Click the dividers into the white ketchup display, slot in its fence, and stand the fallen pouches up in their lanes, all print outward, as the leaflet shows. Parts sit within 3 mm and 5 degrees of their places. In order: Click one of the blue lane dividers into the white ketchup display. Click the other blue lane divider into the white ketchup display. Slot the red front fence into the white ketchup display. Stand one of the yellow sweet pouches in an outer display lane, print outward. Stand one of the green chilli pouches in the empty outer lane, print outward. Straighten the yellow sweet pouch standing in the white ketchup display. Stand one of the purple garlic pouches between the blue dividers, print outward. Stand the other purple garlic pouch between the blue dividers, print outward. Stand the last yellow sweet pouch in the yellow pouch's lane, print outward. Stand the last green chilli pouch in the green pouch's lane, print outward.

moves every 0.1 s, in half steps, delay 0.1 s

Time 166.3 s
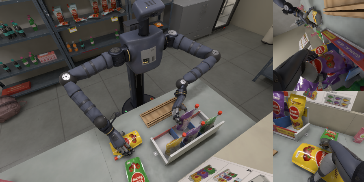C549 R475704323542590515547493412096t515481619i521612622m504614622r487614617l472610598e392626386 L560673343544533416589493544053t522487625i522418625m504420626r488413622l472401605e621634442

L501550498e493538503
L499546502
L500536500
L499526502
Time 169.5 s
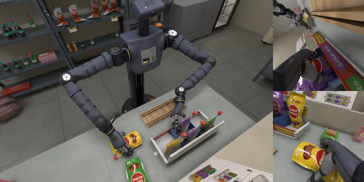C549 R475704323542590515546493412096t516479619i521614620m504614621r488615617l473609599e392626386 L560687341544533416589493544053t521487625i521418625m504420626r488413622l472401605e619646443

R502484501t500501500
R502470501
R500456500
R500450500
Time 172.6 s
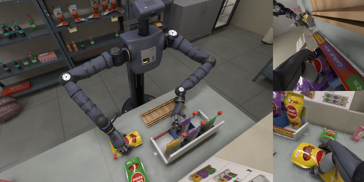C549 R475704323543590513543492410066t518504626i521586626m503585625r488587622l472599605e392626386 L560687341544533416589493544053t521487625i521418625m504420626r488413622l472401605e619646443

R501502503502502501500t502515499r499488499l499500500
Rr499493498l500502499
Rr499499498
Rr499506499
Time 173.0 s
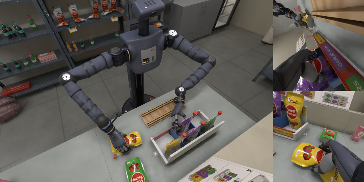C549 R475704323542590512542492410055t520511625i521584626m504579625r487580621l472597606e392626386 L560687342544533416589493544053t521487625i521418625m504420626r488413622l472401605e619646443

Rr499511499
Rr500514500 Lt495518500i499491500m500487500r500488500l499492495
Rr501511500 Li499496501m500485501r500486499
R500500500r501502501 Lt495518499i499497501m500485501r500487499
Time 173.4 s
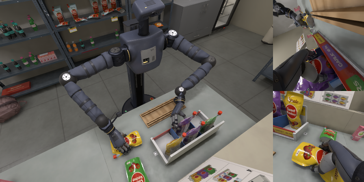C549 R475704324542590513542493410055t520512625i521584626m503580625r487594620l472598605e392626386 L560687341544533416589493544075t519500626i521411626m504410626r487404622l471395602e619646443

Rr501494501 Lt496513497i499499501m500484499r500491499
Rr500492501 Li500498500m500484498r500494500l500500501
Rr500494501 Li500497500m500487498r500495500
Rr500492501 Li500497500m500493499r500495500l500500501
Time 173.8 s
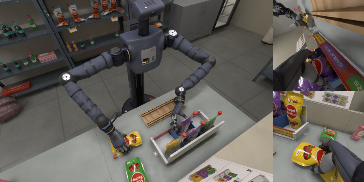C549 R475704324542590513542493410055t520512625i521584626m503580625r488590621l473598605e392626386 L560687342544533416589493544096t515512623i521409626m504393625r487395621l471392600e619646443

Rr500489500 Lm500497500
Rr499487500 Lt500501500i500498500
Rr499488499 Li500498500r500499500
Li500498500
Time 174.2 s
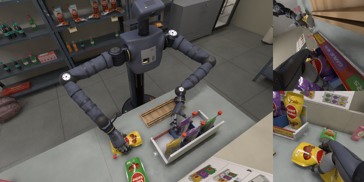C549 R475704323543590512542492410054t520512625i521584626m503579625r487583622l473598605e392626386 L560687342544533416589493544096t515514622i521405626m504389625r487391621l471393600e619646443

Rr499496499 Li500498500l500500501
Rr500503500 Li500498500
Rr500508500 Li500498500l500500501
Rr501513500 Li500497500l500499500
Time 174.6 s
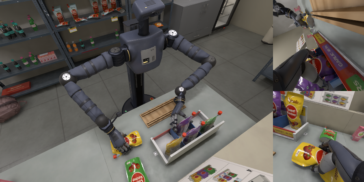C549 R475704324542590512542492410054t520512625i521584626m503579625r487581621l473598605e392626386 L560687342544533416589493544096t515514622i521402626m504388625r487390621l471394601e619646443

Rr501514500 Li500496499
Li500495499
Rr500498500
Rm501498500r500492500
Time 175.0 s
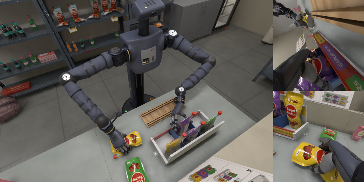C549 R475704323542590513542493410055t520512625i521584626m503580625r488597621l473598605e392626386 L560687342544533416589493544096t515514622i521399626m504388625r487390621l471394601e619646443

Rr499491500
hold
Rr500495500
Rr500492501
Rr500490501
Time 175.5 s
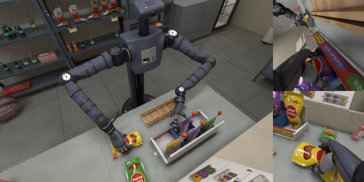C549 R475704324542590513542493410054t520512625i521584626m504580625r487589621l473598605e392626386 L560687342544533416589493544096t515514622i521397625m504388625r487390621l471394601e619646443

Rr500490501
Rr500491500
Rr500494500
Rr499497499
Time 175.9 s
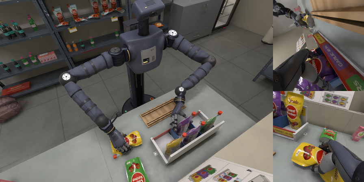C549 R475704323542590512542492410054t520513625i521584626m504579625r488583622l473598605e392626386 L560687342544533416589493544096t515514622i521397625m504388625r487390621l471394601e619646443

R499500502r499500499 L499498502t500501499i500494497m500502499r500500499l501497498
R499484502r499503498 L494490513t500507496i500487493m500498496r500496497l501496497
R500464500500500500500r500505498 L487478527
R509450501492492502500r501503500 L480466542t500504497i500490495l500497497
R518446505483486503500r501500501 L480460552502500501500i500493496
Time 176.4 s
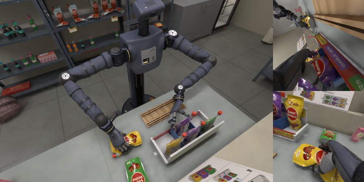C549 R475700323542590512543492410053t519513625i521583626m504579625r487588620l472598605e390626388 L558684345544533416590493544096t515520619i521389622m504387621r487387618l472392600e620645443

R528452509478480507500 L504458563506500506500l499496497
R532458509473476509500r500497501 L536460569511500509500e546450554
R536464511471476507500 L567462565514498512500
R535470513473476509500 L586466559517496514500
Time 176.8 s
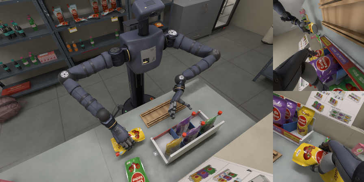C549 R481691325536593502557480421053t519513625i521583626m504580625r487588622l473598605e390625389 L561675359542539418590495544096t515519619i521388621m504387621r487386618l472390598e626638450

R532474514473476509500i500495499 L596470551521494516500l500499499
R532474514470474509500r500499500 L600472544522494514500
R533476512470474509500 L598474540520496513500e521424588
R533478512471476507500 L590476537517496514500e512426580
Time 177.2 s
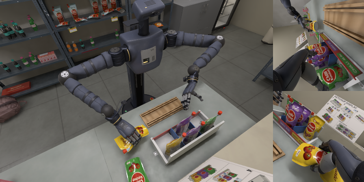C549 R487686327530595488572469439053t520513625i521582625m504579625r487587622l472598605e390625388 L581669370540555426589498546096t515519619i521388621m504387621r487386618l472391599e636624471

R532478514471476507500 L569480526512494510500l499497498
R531478515471476507500 L544486517508496505500
R531480515471478507500 L523494508505498503500
R531482515470478509500 Ll500500499
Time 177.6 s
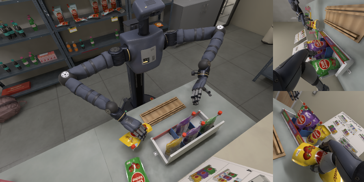C549 R494681329528592473584462460053t520513625i521582625m504579625r487587622l472598605e392624386 L594666376537563432588500548096t515519618i521388621m504387621r487386618l472389597e637612484

R530482517470476509500
R530482517470478509500
R530480517471478507500 Ll500499500
R530482517471478507500
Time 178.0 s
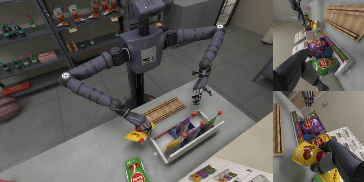C549 R501678332528586457591462484053t520513625i521582625m504579625r487587622l473598605e393624384 L595666376537564433587500549096t515519618i521388621m504387621r487386618l472389597e637611484

R530482517468478508500
R528482519468478508500
R527482518468478508500
R527484518468480508500
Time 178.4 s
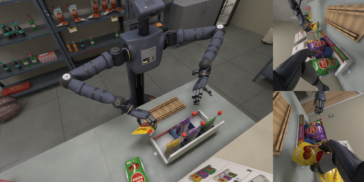C549 R507674335532576443594467508053t521513625i521582625m504579625r487587622l472598605e395624382 L595666376537564433587500549096t515519618i521388621m504387621r487386618l472388597e637611484

R527484518470480506500
R527484518470478506500e512494486
R525486516468480508500
R526486515468480508500
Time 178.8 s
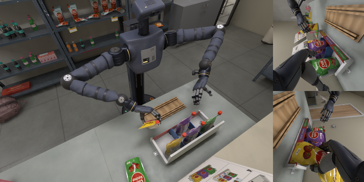C549 R513670338538563432593476530053t521513625i521582625m504579625r487587622l472598605e397624379 L595666376537564433587500549096t515519618i521387621m504387621r487386618l472388597e637611484

R527488513468480508500
R527486510468480505500
R527490506470482506500
R529492500472484506500i500495500
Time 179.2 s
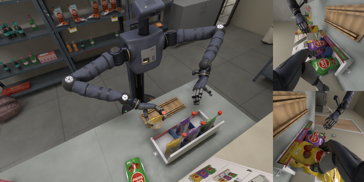C549 R519667340545548425588490547053t522513625i521583625m504579625r487587622l472598605e400624376 L595666376537564433587500549096t515519618i521387621m504387621r487386618l472388597e637611484

R524494496478486505500
R515496495486490503500
R507498497492496502500
hold
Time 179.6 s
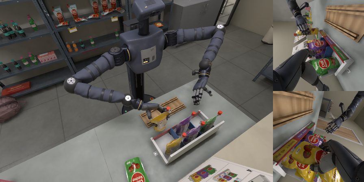C549 R524666339551538423583500555052t522514625i521583625m504579625r487587622l472598605e404624373 L595666376537564433587500549096t515519618i521387621m504387621r487386618l472388597e637611484

hold
hold
hold
hold
L501500503
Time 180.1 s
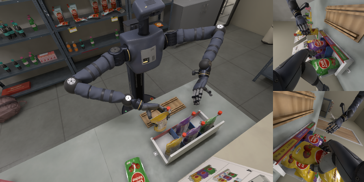C549 R524666339551537422584501555052t522514625i522583625m504579625r487587622l472598605e404625373 L595666376537564433587500549096t515519618i521387621m504387621r487386618l472388597e637611484

L499502504
hold
Li501497498
hold
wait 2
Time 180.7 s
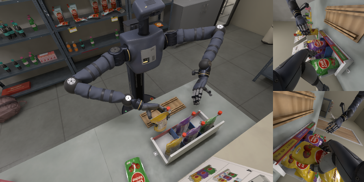C549 R524666339551538422584501555052t522514625i522583625m504579625r487587622l472598605e404625373 L595666376537564433587500549096t515519618i521388622m504387621r487386618l472388597e637612485

R507498490496498502500
R516502475494498506500
R524506460493498507500
R528510454492496509500
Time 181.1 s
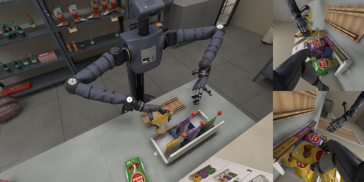C549 R526667335551537422583504556052t522514625i522583625m504579625r487587622l473598605e407624371 L595666376537564433587500549096t515519618i521388622m504387621r487386618l472388597e637612485

R525518459
R518524469
R509526482
R503518492
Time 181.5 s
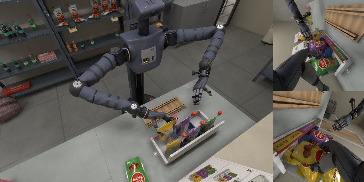C549 R531671326551536422582509557052t522514625i522583625m504579625r487587622l472598605e414624366 L595667376537564433587500549096t515519618i521388622m504387621r487386618l472388597e637612485

R501510498
hold
hold
hold
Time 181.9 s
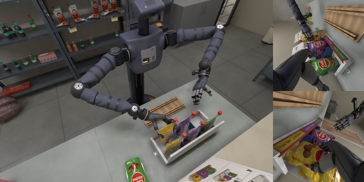C549 R532674326551536422582509557052t522514625i522583625m504579625r487587622l473598605e415626365 L595666376537564433587500549096t515519618i521388622m504387621r487386618l472388597e637611485

hold
hold
R499498502
hold
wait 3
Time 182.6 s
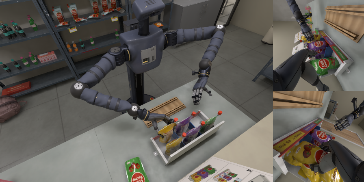C549 R532674326551536422582509557052t522514625i521583625m504579625r487587622l473598605e415626365 L595666376537564433587500549096t515519618i521388622m504387621r487386618l472388597e637612485

hold
hold
hold
hold
hold
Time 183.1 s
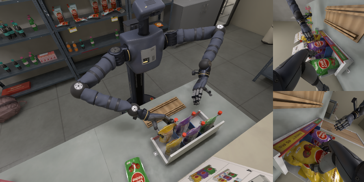C549 R532674326551536422582509557052t522514625i521583625m504579625r487587622l473598605e415626365 L595666376537564433587500549096t515519618i521388622m504387621r487386618l472388597e637612485

hold
hold
hold
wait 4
R499512502
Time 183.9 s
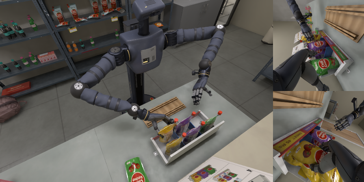C549 R532674326551536422582509557052t522514625i521583625m504579625r487587622l473598605e415626365 L595666376537564433587500549096t515519618i521388622m504387621r487386618l472388597e637612485

R500526500
R500538500
R500538500
R500534500
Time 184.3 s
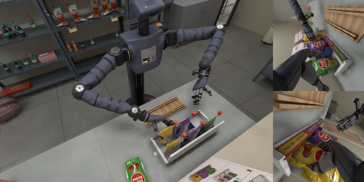C549 R532679325551536422582509557052t522514625i521583625m504579625r487587622l473598605e415631366 L595666376537564433587500549096t515519618i521388622m504387621r487386618l472388597e637611485

R500524500
R499518502
R499514502
R499506502
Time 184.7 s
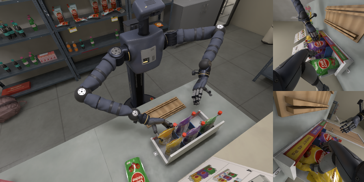C549 R532685325551536422582509557052t522514625i521583625m504579625r487587622l473598605e416637366 L595666376537564433587500549096t515519618i521388622m504387621r487386618l472388597e637611485

hold
hold
hold
Rt496484499i500509500m500513500r500512499l499507496
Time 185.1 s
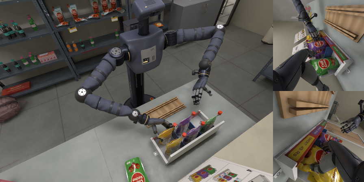C549 R532686325551536422582509557052t521514625i521583625m504579625r487587622l473598605e416638367 L595666376537564433587500549096t515519618i521388621m504387621r487386618l472388597e637612485

Rt495480499i499504501m500515501
Rt495481499i499502501m500515501r500511499l499507496
Rt496486498i499500501m500516499r500507500
Rt498489498i500502501m500515499
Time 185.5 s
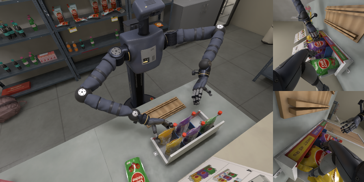C549 R532686325551536422582509557083t517494624i520589626m504595627r487599621l472604602e416638367 L595666376537564433587500549096t515519618i521388621m504387621r487386618l472388597e637612485

Ri500503500m500512498r500504500
Rt499496499i500504500m500506499r500504500
Ri500504500r500504500
Rr500504500
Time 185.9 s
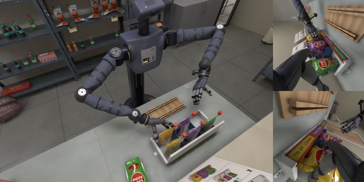C549 R532686325551536422582509557096t515485622i520595626m504609625r487605621l472605602e416638367 L595666376537564433587500549096t515519618i521388621m504387621r487386618l472388597e637612485

Ri500504499
Ri500505499
hold
Ri500503499
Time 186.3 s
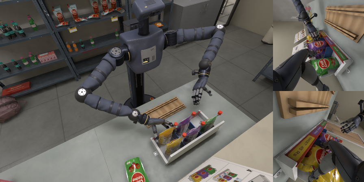C549 R532686325551536422582509557096t515485622i521601626m504609625r487608621l472605602e416638367 L595666376537564433587500549096t515519618i521388621m504387621r487386618l472388597e637612485

Ri500502499
hold
hold
hold
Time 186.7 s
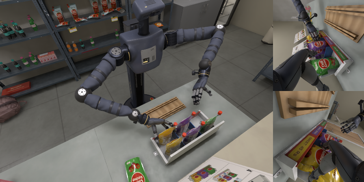C549 R532686325551536422582509557096t515485622i520600626m504609625r487608621l472605602e416638367 L595666376537564433587500549096t515519618i521388621m504387621r487386618l472388597e637612485

hold
hold
R494490513i501509497m500499499r500501499l500501499
R485478526t501495497i500510496m500504497r500506496l500506496
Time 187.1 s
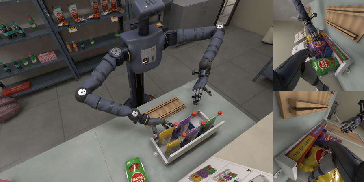C549 R532686326551536422582509557096t515485622i520600626m504609625r487608621l472605602e416638367 L595666376537564433587500549096t515519618i521387621m504387621r487386618l472388597e637612485

R479468536i500510495
R475462541500502500500t500496497i500508496
R469452537506508499500i501507496
R461444530514514500500i501506496
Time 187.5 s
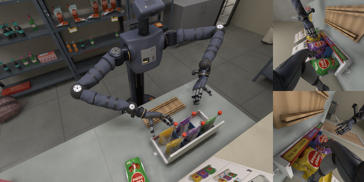C549 R527679334550536421583508556096t515481619i521608623m504613622r487614617l472611598e410633369 L595666376537564432587500549096t515519618i521387621m504387621r487386618l472388597e637612485

R455436514523518501500i500505497e462448525
R454432501527518503500i500504497e464446529 Le499500502
R455438492527514503500i500504497
R458442487527512503500i500504497
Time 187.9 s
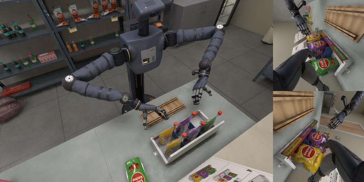C549 R517665336540549423589501546096t515481619i521609623m504613622r487614617l472611598e402623375 L595667376537564432587500549096t515519618i521387621m504387621r487386618l472388597e637612485

R457446482527512503500i500504497
R454446482527510503500i500504497 Li500497498
R452444483528508501500
R443440482529506500500
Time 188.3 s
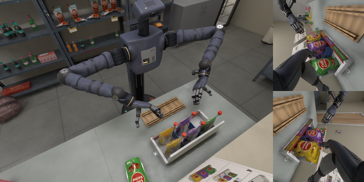C549 R506654333532565431592495538096t515481619i520609623m504613622r487614617l472611598e396616381 L595666376537564432587500549096t515519618i521388621m504387621r487386618l472388597e637612485

R434434481532506499500
R434434481532506499500i501504497
R437440483529506500500i501504497
R451456487522504500500
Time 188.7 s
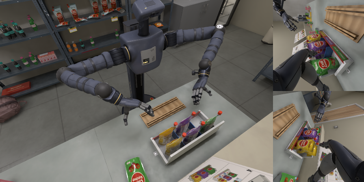C549 R492641329530578446594486532096t515481619i521609623m504613622r487614617l472611598e391618387 L595666376537564432587500549096t515519618i521388622m504387621r487386618l472388597e637612485

R468472491513504502500i500504497
R484488495i500504497
R497496498504502501500i500504497
Ri500504497
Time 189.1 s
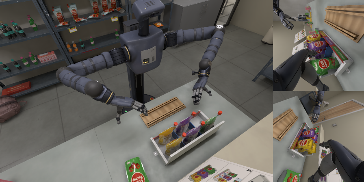C549 R486636328529583452594484529096t515481619i521609623m504613622r487614617l472611598e390618388 L595666376537564433587500549096t515519618i521388622m504387621r487386618l472388597e637612485

R500500500500500500500i500504497
Ri500504497
Ri500504497
Ri500504497 B498500496
Ri500504497 B493500487
Ri501504497 B486500477
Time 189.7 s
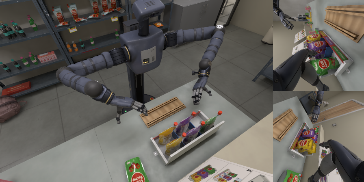C549 R486636328529583452594484529096t515481619i520609623m504613622r487614617l472611598e390618388 L594667376537564432588500548096t515519618i521388622m504387621r487386618l472388597e637612485

R495498504i501504497 L496496502 B480501466
Ri501504497 B475501457
R495498504i500504497 L494498501 B470501449
Ri500504497 B465502442
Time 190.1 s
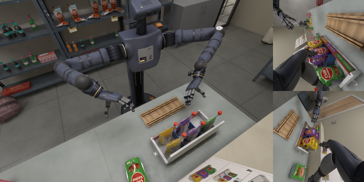C549 R468636337524583450597484519096t515481619i521610623m504613622r487614617l472611598e378618406 L580666374530564429592500540096t515519618i521388622m504387621r487386618l472388597e633611478

Ri500504497 B461502433
R498498503i500504497 L498496503 B457503429
Ri500504497 B455503425
R498498503i500504497 B453503422
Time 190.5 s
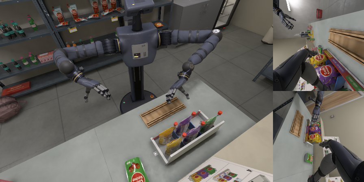C549 R434636360514583446599484501096t515481619i521610623m504613622r487614617l472611598e360618446 L552667375516564425598500521096t515519618i521388622m504387621r487386618l472388597e624612467

Ri500504497 B453504421
Ri500503497 B453504420
L500500500 B454504423
B455503427
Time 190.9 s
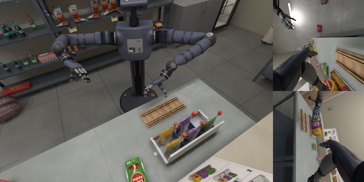C549 R399636399501583444596483477096t515481619i521611622m504613622r487614617l472611598e348619500 L517666385497564423600500497096t515519618i521388622m504387621r487386618l472388597e609612456

L503500499 B457503430
B460503434
B464502441
B469502450
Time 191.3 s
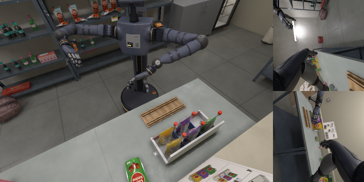C549 R377636440489583445589483457096t515481619i521612620m504613622r487614617l472611598e349619549 L489666400481564425597500476096t515519618i521388622m504387621r487386618l472388597e594612449

R503502495 L502502497 B475502457
L502502497 B480501466
L502502497 B486501478
R502500497 B492501487
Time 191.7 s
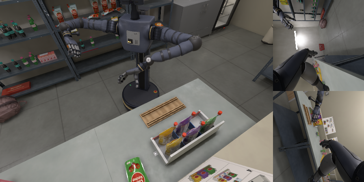C549 R368636467481583447582483445096t515481619i521613620m504613622r487614617l472611598e355619579 L474666413471564428593500463096t515519618i521388622m504387621r487386618l472388597e585612447

R503500495 L504502498 B498501492
L502502497 B505501489
B512500479
R497502498 L495502497 B518500465
